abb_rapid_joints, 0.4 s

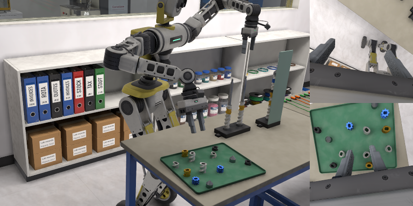R joints 93 77 -104 108 -115 65 59, 475 -412 152, 41 -16 -90, -36 -93 0, 36. L joints -19 126 29 109 124 -84 32, 378 317 333, 0 0 -100, 0 -100 0, 110. Torso joints 398. Base. Camera 1030 -1572 741, -51 78 -36, 83 56 4
T_ROB_R: MoveAbsJ [93.2,76.8,-103.6,107.7,-115.1,64.9,59.1], vmax, fine, tool0;
T_ROB_R: g_MoveTo 36.0;
T_ROB_L: MoveAbsJ [-19.1,126.1,29.0,109.0,123.9,-84.2,32.4], vmax, fine, tool0;
T_ROB_L: g_MoveTo 110.0;
Set_torso [398.2];
Set_base [0.0,0.0,0.0];

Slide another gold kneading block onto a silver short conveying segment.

T_ROB_R: MoveAbsJ [81.7,79.8,-107.1,100.0,-137.9,42.6,69.9], vmax, fine, tool0;
